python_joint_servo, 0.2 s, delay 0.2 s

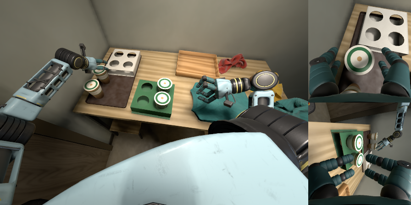R joints -31 19 54 134 104 -98 -56, 300 -302 1000, 44 76 -48, 29 39 88, 22, tips 19 -19 109, 19 19 109, -19 19 109, -19 -19 109. L joints 69 25 -70 67 51 -53 116, 715 117 950, 64 -20 -74, -29 -96 0, 98, tips 19 58 131, 19 -57 131, -19 -57 131, -19 57 131. Torso joints 705. Base. Camera 114 -25 1388, 46 -18 -87, -37 -93 0
right.servo_j([-0.534, 0.335, 0.944, 2.335, 1.809, -1.715, -0.978])
right.gripper.move(0.022)
right.move_thumb(0.019, -0.019, 0.109)
right.move_index(0.019, 0.019, 0.109)
right.move_middle(-0.019, 0.019, 0.109)
right.move_ring(-0.019, -0.019, 0.109)
left.servo_j([1.209, 0.436, -1.216, 1.167, 0.892, -0.930, 2.032])
left.gripper.move(0.098)
left.move_thumb(0.019, 0.058, 0.131)
left.move_index(0.019, -0.057, 0.131)
left.move_middle(-0.019, -0.057, 0.131)
left.move_ring(-0.019, 0.057, 0.131)
torso.move(0.705)
base.move(0.000, 0.000, 0.000)

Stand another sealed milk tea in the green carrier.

left.servo_j([1.140, 0.395, -1.227, 1.078, 0.863, -0.841, 2.002])
left.gripper.move(0.075)
left.move_thumb(0.019, 0.045, 0.131)
left.move_index(0.019, -0.045, 0.131)
left.move_middle(-0.019, -0.044, 0.131)
left.move_ring(-0.019, 0.044, 0.131)
